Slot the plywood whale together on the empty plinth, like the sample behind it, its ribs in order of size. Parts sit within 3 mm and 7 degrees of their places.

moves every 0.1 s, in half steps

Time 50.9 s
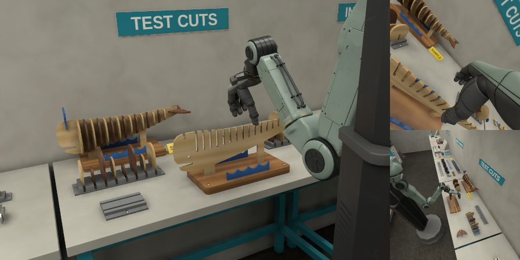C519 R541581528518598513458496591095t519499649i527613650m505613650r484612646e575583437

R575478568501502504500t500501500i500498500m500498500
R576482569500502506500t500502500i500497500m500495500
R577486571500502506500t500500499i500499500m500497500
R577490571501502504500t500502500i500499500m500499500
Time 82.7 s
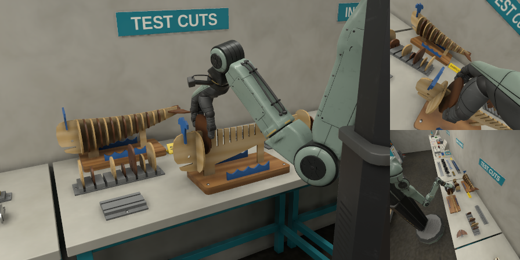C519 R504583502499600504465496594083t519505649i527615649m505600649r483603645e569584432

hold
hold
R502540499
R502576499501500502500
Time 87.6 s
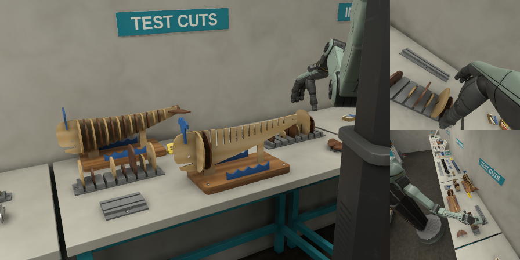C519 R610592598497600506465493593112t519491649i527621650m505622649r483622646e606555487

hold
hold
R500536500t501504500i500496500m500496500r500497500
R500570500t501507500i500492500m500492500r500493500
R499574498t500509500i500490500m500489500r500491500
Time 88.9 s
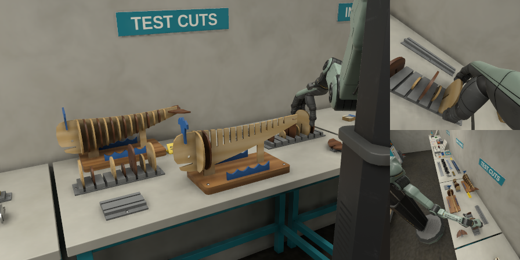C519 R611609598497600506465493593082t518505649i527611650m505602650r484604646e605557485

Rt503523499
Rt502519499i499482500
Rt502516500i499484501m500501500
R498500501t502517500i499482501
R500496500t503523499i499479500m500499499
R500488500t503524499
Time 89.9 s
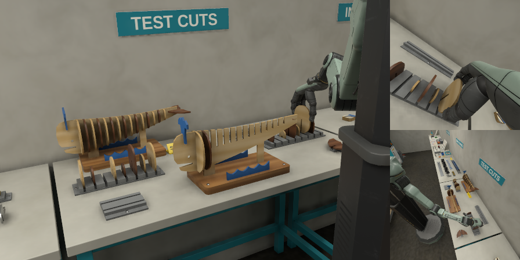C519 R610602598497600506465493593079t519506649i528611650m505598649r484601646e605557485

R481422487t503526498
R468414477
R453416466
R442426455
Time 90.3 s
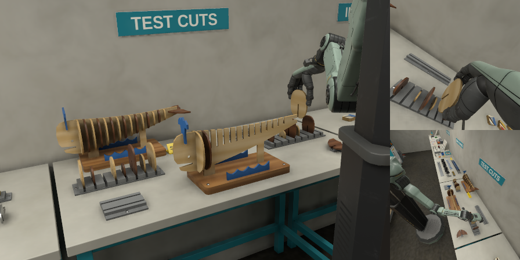C519 R604584593497600507465493593079t519506649i528611650m505598649r484600646e603559484

R429442447
R424454444498500501500
R419466440
R417474439
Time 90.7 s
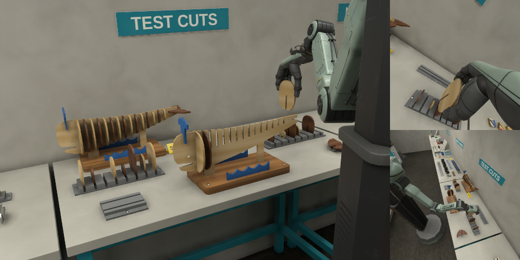C519 R587573581497600507465492593079t519506649i528611650m505598649r484600646e595565478

R415480438
R413486437
R413488437
R413486437
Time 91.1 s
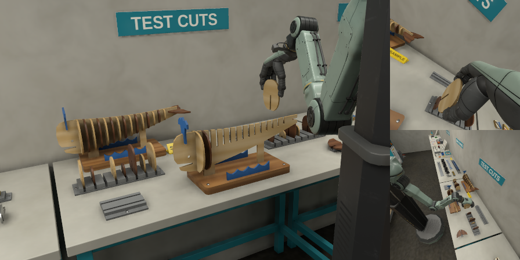C519 R569569567497600507465492593079t519506649i528611650m505598649r484600646e586570471

R416486437t504525499i498476500
R416488437
R413486437
R415486438
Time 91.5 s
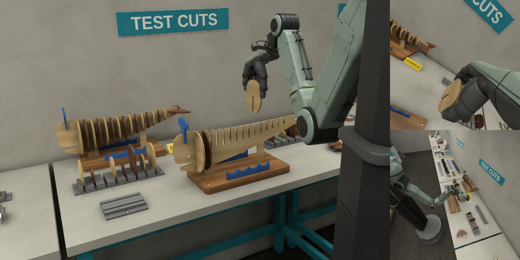C519 R550566553497600507465492593079t520506649i527611650m505598649r484600646e578573465

R416486437
R416488437501498502500
R418486436
R419486435
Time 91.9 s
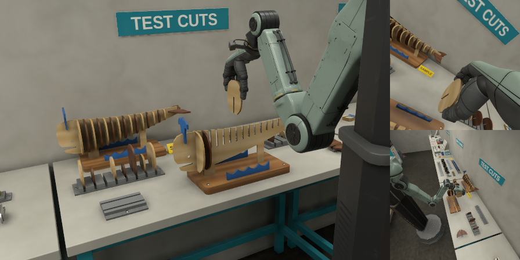C519 R531563539497600508465491593079t521506649i527611650m505598649r484600646e569575459

R421490431
R424494428
R432496422
R442500418
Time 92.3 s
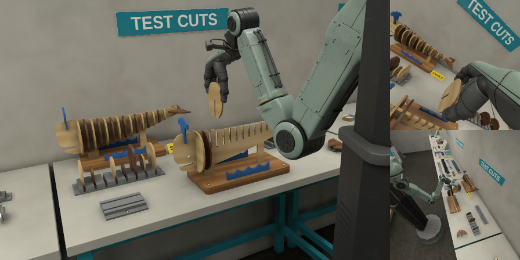C519 R514561523497600508465491593079t521506649i527611650m505598649r484600646e561576452

R462508420t501525498
R481512427
R496512449
R502510472
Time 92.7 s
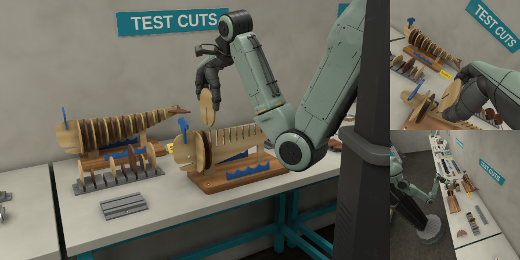C519 R508563508496600508465491593079t519506649i527611650m505598649r484600646e560579442

R504506486
R504504492
hold
hold
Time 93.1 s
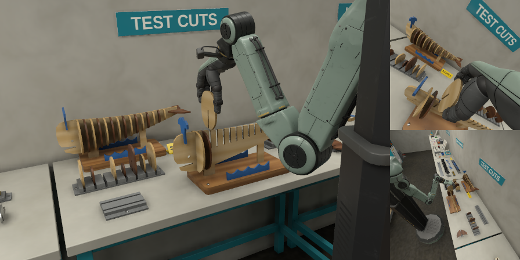C519 R509564505496600508465492593079t519506649i527611650m505598649r484600646e562580440

hold
R498504501497500497500
R497508503496502495500
R497514503
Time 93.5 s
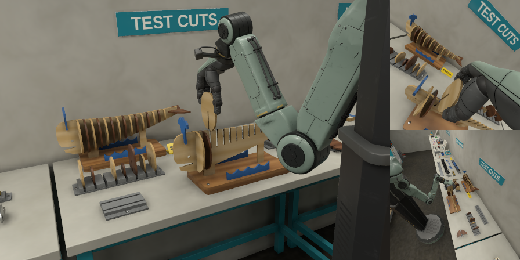C519 R509566506498600506465494594079t519506649i527611650m505598649r484600646e561580441

R500524500
R502546499
R502566499
R500564500
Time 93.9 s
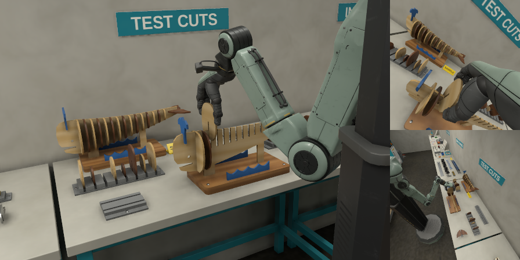C519 R509576505498600506465494594079t519506649i527611650m505598649r484600646e566582436

R500548500
R500534500
R502528499
R502520499
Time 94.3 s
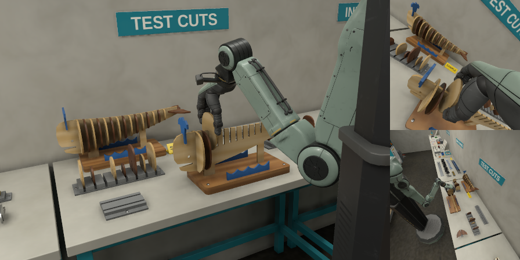C519 R509582505498600506465494594079t519506649i527611650m505598649r484600646e571584432

R500516500
hold
hold
hold
hold
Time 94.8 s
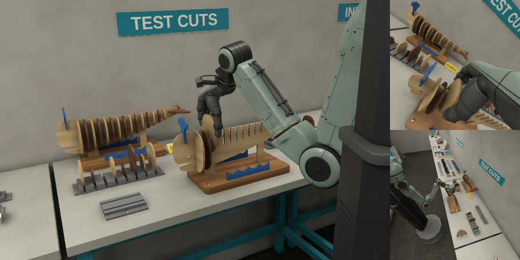C519 R509583505498600506465494594079t519506649i527611650m505598649r484600646e572584431

R502540499
R502574499498500501500
R503570497
R502546496501500502500
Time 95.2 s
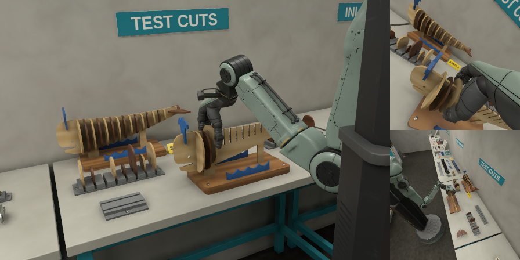C519 R509593505498600505465494594079t519506649i527611650m505598649r484600646e577585426

R500526497
R502516499
R500510500t504525499
hold
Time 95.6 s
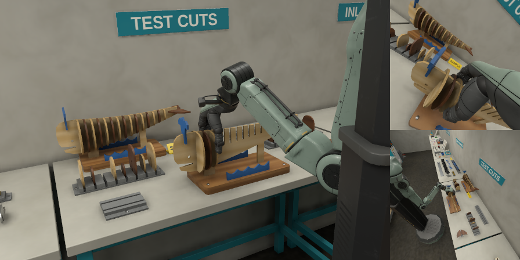C519 R509596505497600506465493593079t519506649i527611650m505598649r484600646e579586424

hold
R500506500t502513500i500488501
R500504500t499500500i500500501
R500502500t500499500i500501500m500501500r500501500
R500500500
R500492500t500499500i500499500m500502500r500502500
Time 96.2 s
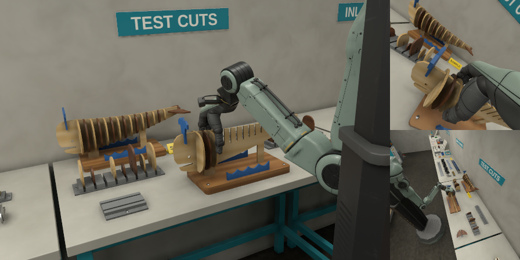C519 R509596505497600506465493594083t519504649i527614650m505598649r484601646e579586424

R500480500t500499500i500501500m500502500r500502500
R494460502t500495500i500504500m500506500r500506500
R488442502t500493500i500507500m500512500r500512500
R478422502t501491500i500505501m500517500r500514500
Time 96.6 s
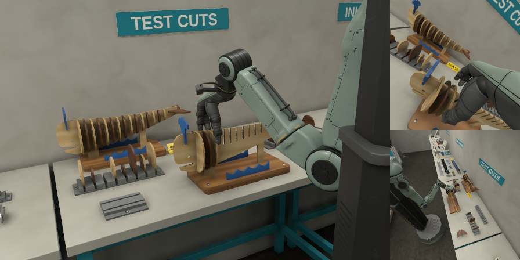C519 R507586505497600506465493593097t519498649i527620650m505608650r483611646e574585428

R470408504t501493500m500514500r500512500
R457406508i500503500
R443414506t500499500i500501499
R425432508
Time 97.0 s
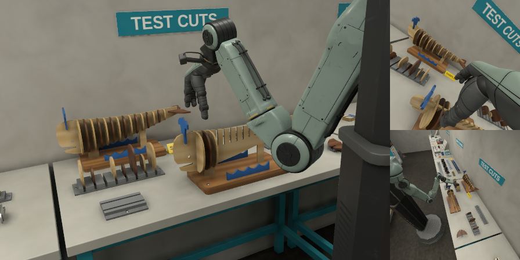C519 R496566507497600506465493594107t519493649i527619651m505619650r483620646e557579441

R410456508
R403488508i500506498
R400514508i500503498
R401534510
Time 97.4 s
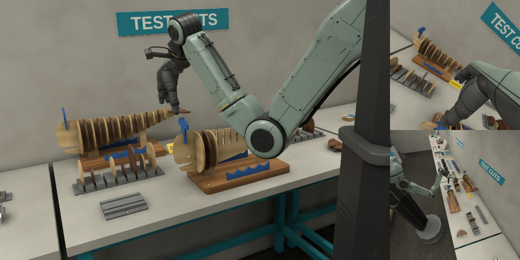C519 R475565509498600506465494594106t519493649i527617651m505619650r483620646e542571446

R405546511
R411554512i500504498
R413558515i500505498
R420566523
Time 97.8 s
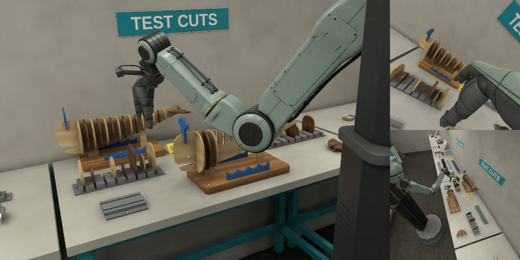C519 R455577512499600506465494594105t519493649i527615652m505619649r483620646e535567446

R429570528
R445568528
R461562528
R478544524
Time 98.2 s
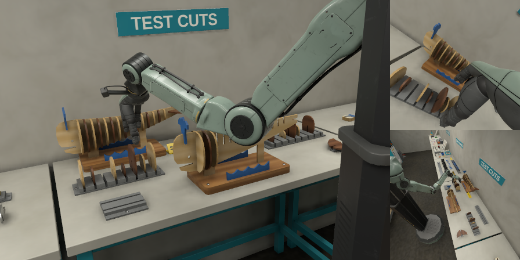C519 R443590518499600506465494594105t519493649i527615652m505619650r483620646e530563448

R492528515
R498518510
R500512506
hold
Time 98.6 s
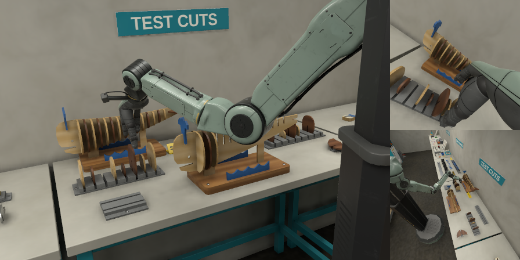C519 R442593520497600506465493593105t519493649i527615652m505619650r483620646e530563449

hold
hold
R502534499t500502500i500507498m500498500r500499500
R502568499t500506500i500503498m500494500r500496500
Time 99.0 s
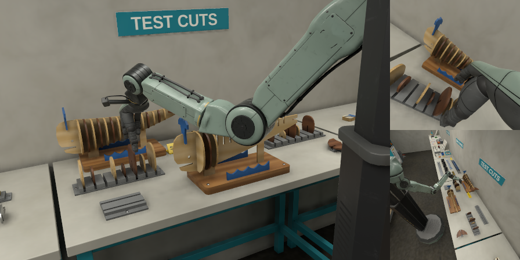C519 R443599520498600506465494594104t519495649i527617651m505618649r483619646e531563448

R502574499t500509500i500499498m500491500r500492500
R500556500t500510500i500495498m500489500r500490500
R500534500t500510500m500489500r500490500
R501518502501500502500t500505500i500495499m500495500r500496500
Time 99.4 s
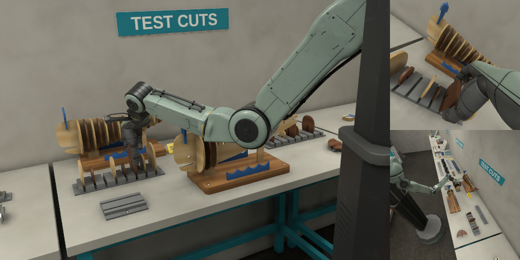C519 R442609520497600506465493593083t520506649i527612650m505604649r484607646e533565447

Rt500504500i500495500m500497500r500496500
Rt500503500i500497500r500495500
Rt501514500i500492501m500496500
Rt501523499i500487501m500494500
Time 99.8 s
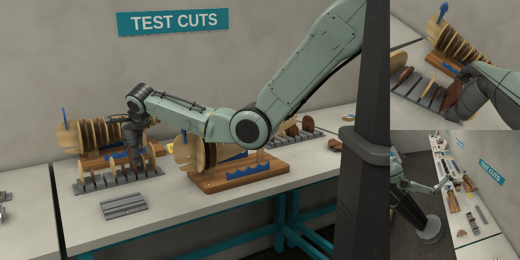C519 R442610520497600507465493593078t519509649i527611650m505601650r484603646e533565447

Rt501523499i500486501
Ri500483500m500495499r500498500
Rt502515499i499485501m500498500r500497500
R500500500t502512499i499487500
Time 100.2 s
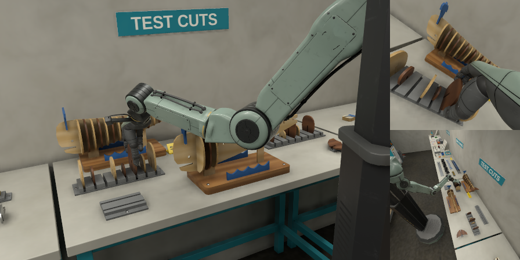C519 R443610520497600506465493594074t519511649i527612650m506596649r484600646e533565447

Ri499486500m500501500
R500494500t502522498i499481500m500498499
R502486499t502525498i499480501
R500478500t502527497i500478500m500495500r500499500
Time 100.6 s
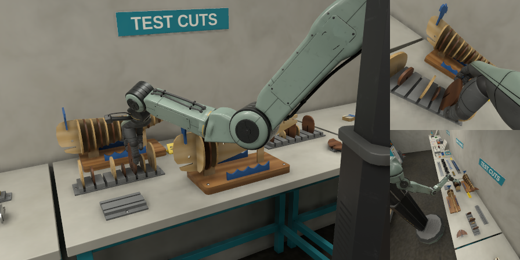C519 R443608520497600507465493594073t519511649i527612649m506595649r484599646e533565447

R500472500r500497500
R503458500i499476500
R506442500
R517422501
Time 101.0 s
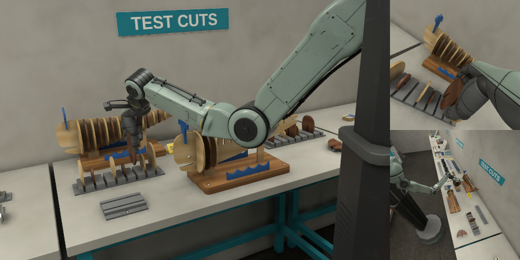C519 R444597520497600507465493593071t519512649i527612649m506591649r484597646e532565447

R533410501
R549410503
R562418505t504525497
R575432505
